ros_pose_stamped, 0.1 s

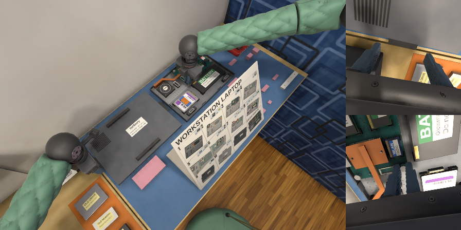R 741 -424 41, 0 0 -100, -100 -1 0, 10. L 730 115 67, 0 0 -100, -100 0 0, 80. Base. Camera 401 -6 793, 31 -29 -90, -71 -70 -2
right_pose: {position: {x: 0.7407, y: -0.4241, z: 0.0412}, orientation: {x: -0.709, y: 0.705, z: 0.003, w: 0.000}}
right_gripper: {position: 0.0099}
left_pose: {position: {x: 0.7296, y: 0.1148, z: 0.0674}, orientation: {x: -0.707, y: 0.707, z: -0.001, w: 0.001}}
left_gripper: {position: 0.0801}
base: {forward: 0.0000, left: 0.0000, turn_left: 0.000}

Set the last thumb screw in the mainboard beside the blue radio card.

right_pose: {position: {x: 0.7407, y: -0.4241, z: 0.0401}, orientation: {x: -0.709, y: 0.705, z: 0.003, w: 0.000}}
right_gripper: {position: 0.0249}
left_pose: {position: {x: 0.7298, y: 0.1146, z: 0.0673}, orientation: {x: -0.707, y: 0.707, z: -0.002, w: 0.001}}
